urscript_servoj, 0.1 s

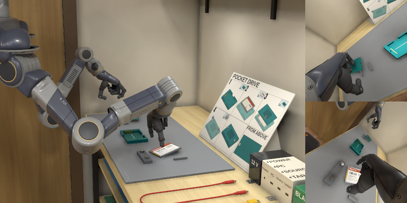R joints 37 55 -50 70 79 -95 -78, 533 -177 77, 11 4 -99, -9 100 3, 55, tips 15 0 125, 15 94 125, 6 44 74, -10 40 67, -22 39 60. L joints 9 24 6 118 7 -106 -11, 460 262 119, 0 0 -100, -100 0 0, 30, tips 16 -15 107, 16 -78 108, 6 -44 74, -10 -40 66, -22 -39 60. Torso joints 587. Base. Camera 110 -1536 575, 28 93 -25, 96 -29 0
servoj([0.6475, 0.9644, -0.8667, 1.2235, 1.3802, -1.6567, -1.3569]) # right
rq_move(110) # right
set_thumb([0.015, 0.000, 0.125]) # right
set_index([0.015, 0.094, 0.125]) # right
set_middle([0.006, 0.044, 0.074]) # right
set_ring([-0.010, 0.040, 0.067]) # right
set_little([-0.022, 0.039, 0.060]) # right
servoj([0.1549, 0.4275, 0.1124, 2.0642, 0.1223, -1.8576, -0.1994]) # left
rq_move(174) # left
set_thumb([0.016, -0.015, 0.107]) # left
set_index([0.016, -0.078, 0.108]) # left
set_middle([0.006, -0.044, 0.074]) # left
set_ring([-0.010, -0.040, 0.066]) # left
set_little([-0.022, -0.039, 0.060]) # left
set_torso([0.587])
set_base([0.000, 0.000, 0.0000])

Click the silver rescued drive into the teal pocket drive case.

servoj([0.5447, 1.0511, -0.8924, 1.0513, 1.4338, -1.6592, -1.5282]) # right
rq_move(109) # right
set_thumb([0.015, -0.001, 0.125]) # right
set_index([0.015, 0.095, 0.125]) # right
set_middle([0.006, 0.043, 0.074]) # right
set_little([-0.021, 0.040, 0.059]) # right
servoj([0.1550, 0.4248, 0.1129, 2.0647, 0.1231, -1.8558, -0.1996]) # left
rq_move(175) # left
set_middle([0.006, -0.044, 0.075]) # left
set_ring([-0.009, -0.041, 0.066]) # left
set_base([0.000, 0.000, -0.0001])
